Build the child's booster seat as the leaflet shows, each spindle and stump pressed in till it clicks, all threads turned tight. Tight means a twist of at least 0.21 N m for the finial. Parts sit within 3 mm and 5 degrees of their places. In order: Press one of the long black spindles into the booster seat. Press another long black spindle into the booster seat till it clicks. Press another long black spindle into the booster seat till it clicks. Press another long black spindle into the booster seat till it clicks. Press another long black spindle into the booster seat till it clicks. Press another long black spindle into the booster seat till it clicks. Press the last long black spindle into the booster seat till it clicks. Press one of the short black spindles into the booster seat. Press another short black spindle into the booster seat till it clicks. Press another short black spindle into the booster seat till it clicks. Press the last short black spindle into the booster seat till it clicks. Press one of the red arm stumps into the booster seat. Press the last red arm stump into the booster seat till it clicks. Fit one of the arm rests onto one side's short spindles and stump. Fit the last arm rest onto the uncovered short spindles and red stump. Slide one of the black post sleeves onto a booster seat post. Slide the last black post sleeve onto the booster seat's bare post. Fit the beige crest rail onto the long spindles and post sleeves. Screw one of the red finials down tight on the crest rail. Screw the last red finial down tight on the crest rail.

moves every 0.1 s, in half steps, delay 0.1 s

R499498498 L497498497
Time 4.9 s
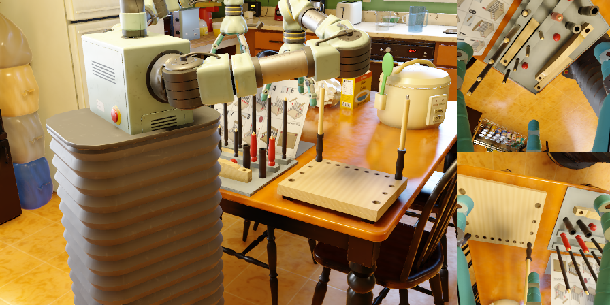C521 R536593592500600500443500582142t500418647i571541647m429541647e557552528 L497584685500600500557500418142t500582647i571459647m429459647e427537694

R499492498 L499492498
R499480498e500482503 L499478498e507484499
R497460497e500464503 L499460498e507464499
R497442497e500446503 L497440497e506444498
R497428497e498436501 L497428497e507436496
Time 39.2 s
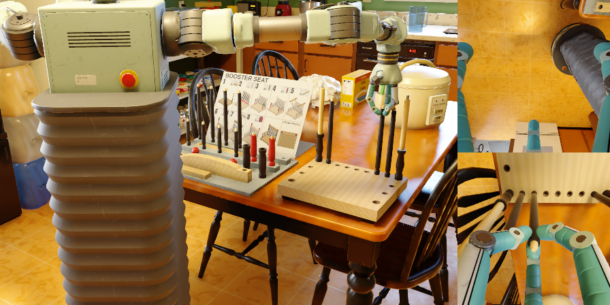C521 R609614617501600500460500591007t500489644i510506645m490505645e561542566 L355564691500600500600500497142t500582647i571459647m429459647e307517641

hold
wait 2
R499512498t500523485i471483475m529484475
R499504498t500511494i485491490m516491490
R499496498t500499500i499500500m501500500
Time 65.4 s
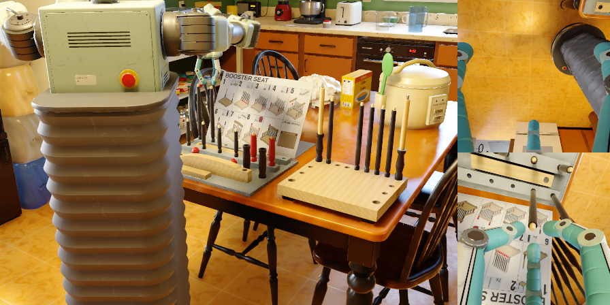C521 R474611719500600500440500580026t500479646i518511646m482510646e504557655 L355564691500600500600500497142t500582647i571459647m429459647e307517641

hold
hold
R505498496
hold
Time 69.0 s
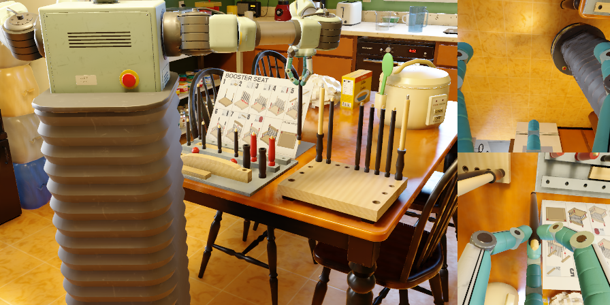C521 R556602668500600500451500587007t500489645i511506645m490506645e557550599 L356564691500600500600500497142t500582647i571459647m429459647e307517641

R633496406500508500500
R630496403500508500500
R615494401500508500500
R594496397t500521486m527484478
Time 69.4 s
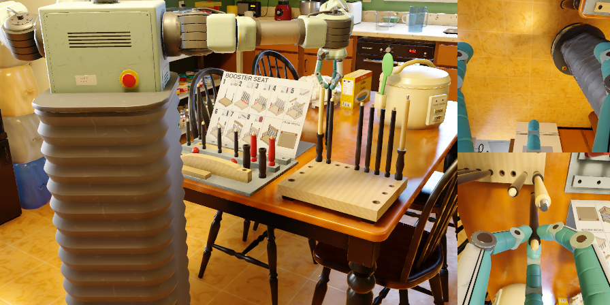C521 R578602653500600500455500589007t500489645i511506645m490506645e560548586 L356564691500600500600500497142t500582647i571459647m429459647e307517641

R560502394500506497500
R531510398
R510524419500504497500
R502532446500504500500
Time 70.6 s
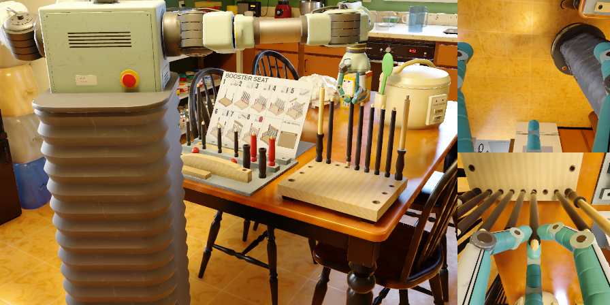C521 R589608632500600500459500591007t500489645i511507645m490506645e561543566 L355564691500600500600500497142t500582647i571459647m429459647e307517641

R497496500
R496496501
hold
hold
hold
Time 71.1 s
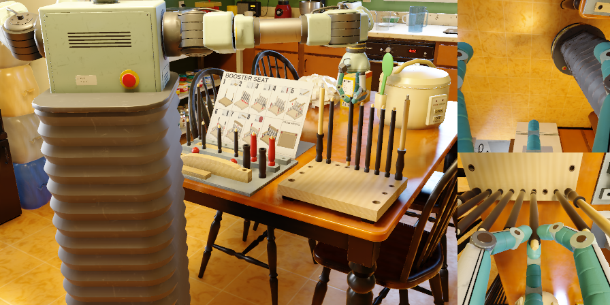C521 R589608632500600500459500591007t500489645i511507645m490506645e561544567 L356564691500600500600500497142t500582647i571459647m429459647e307517641

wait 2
R495498497
hold
R493502495
R495502497
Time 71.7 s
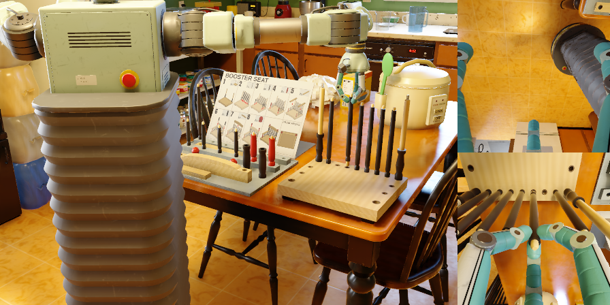C521 R588608632500600500459500591007t500489645i511507645m490506645e561544566 L356564691500600500600500497142t500582647i571459647m429459647e307517641

R497504497
R499504498
R499508498
R497510497
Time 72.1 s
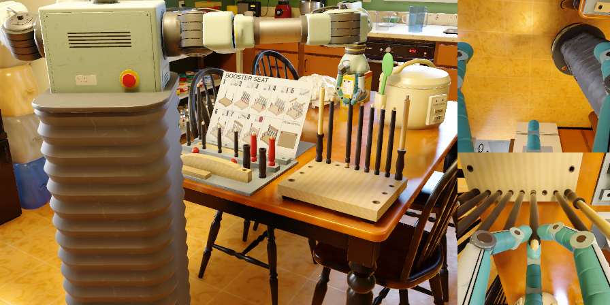C521 R588609632500600500459500591007t500489645i511507645m490506645e561544566 L355564691500600500600500497142t500582647i571459647m429459647e307517641

R497510497
R500510497
R503510497
R503510497
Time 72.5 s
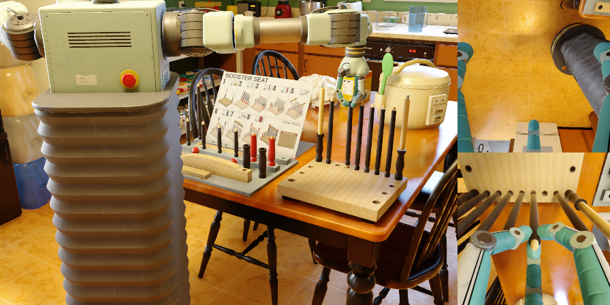C521 R588611632500600500459500591007t500489645i511507645m490506645e562544566 L356564691500600500600500497142t500582647i571459647m429459647e307517641

R502512499i472482476m528485478
R499512498
R497512497
R497512497
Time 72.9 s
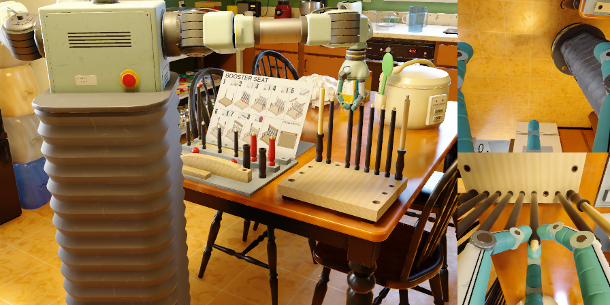C521 R589613632500600500460500591007t500489645i511506645m490506645e562544567 L355564691500600500600500497142t500582647i571459647m429459647e307517641

R497516497
hold
Ri471482475m528484477
hold
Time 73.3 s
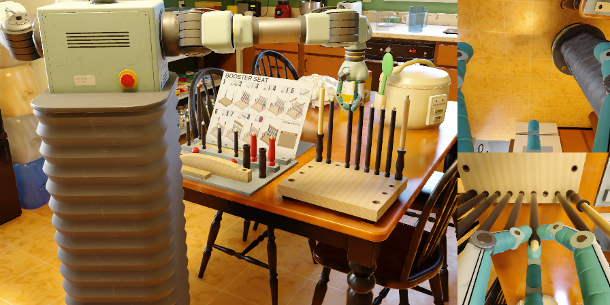C521 R588614632500600501460500592007t500489645i511506645m490506645e562544567 L355564691500600500600500497142t500582647i571459647m429459647e307517641

hold
Rt500523485i470483476m529483475
hold
R500508497t500514492i482489488m518490488
R500500497t500501499i498498499m502499499
R499494498t500499500i501500500m499500500
R499494498t500498500i502501500m498501500
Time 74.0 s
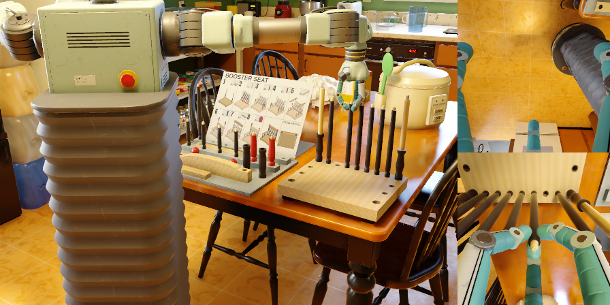C521 R589614632500600500460500591009t500488645i511507645m490506645e562544567 L355564691500600500600500497142t500582647i571459647m429459647e307517641

R497484497t500498500
R497462497
R493432501
R482400507
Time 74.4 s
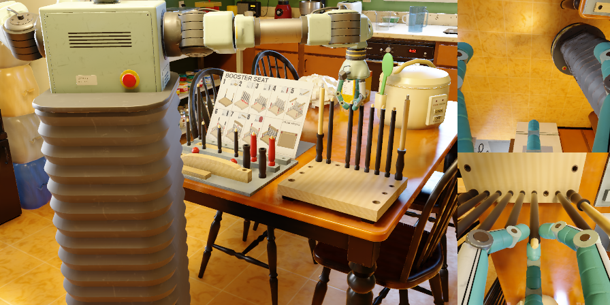C521 R589612632500600500459500591014t500485645i514508645m488507645e562544567 L356564691500600500600500497142t500582647i571459647m429459647e307517641

R464388522500498500500t500499500m498501500
R434394545t500498501i502501501m497502501
R406416569500498500500t500495501i504502501m495503501
R382444586500498500500t500495501
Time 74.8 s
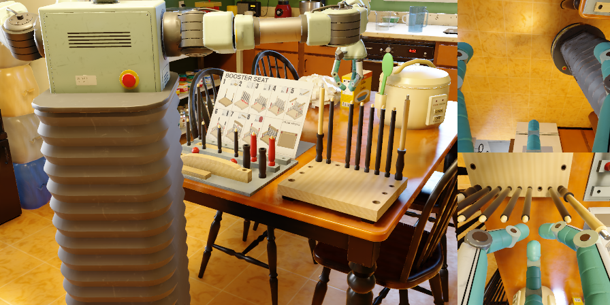C521 R583594637500600500459500591017t500484646i514508645m486508645e562543571 L355564691500600500600500497142t500582647i571459647m429459647e307517641

R373468594i503502501m497502501
R367488597500498500500
R364500596e487522608
R364506596500498500500e479518612
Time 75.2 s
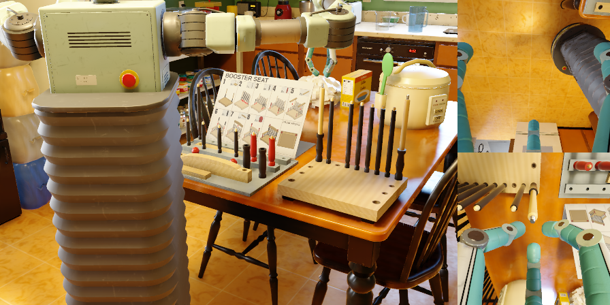C521 R565589650500600500458500591025t500480646i517510646m482510646e561546581 L355564691500600500600500497142t500582647i571459647m429459647e307517641

R366508595
R367510597500498500500
R367512597
R365512598501496502500
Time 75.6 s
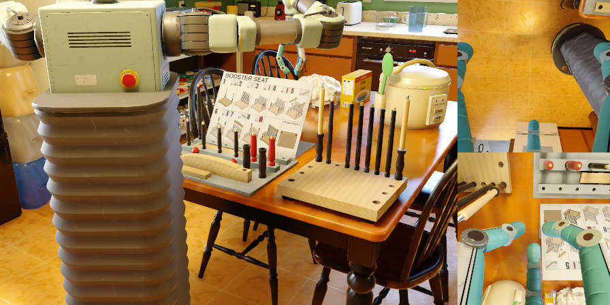C521 R543591667501600500457501590025t500480646i518510646m482510646e557549599 L355564691500600500600500497142t500582647i571459647m429459647e307517641

R365512598e435510625
R364512596
R366510595
R366510595500498500500
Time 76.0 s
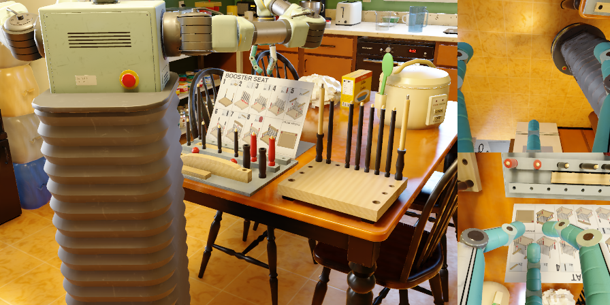C521 R521593683500600500456500590025t500480646i518510646m482510646e547551620 L355564691500600500600500497142t500582647i571459647m429459647e307517641

R367510597
R367512597e386498609
R367514597503498500500e378494603
R367514597
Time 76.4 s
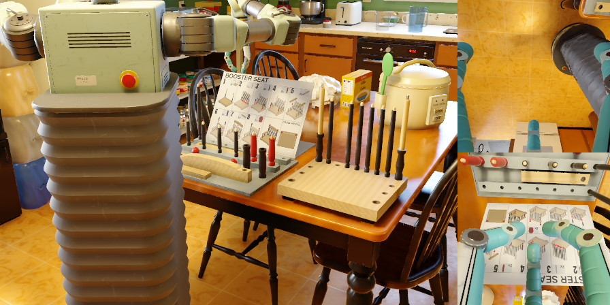C521 R499596700500600499455501589025t500480646i518510646m482510646e531552639 L355564691500600500600500497142t500582647i571459647m429459647e307517641

R368518595503496500500
R370524594
R376532589
R388542578
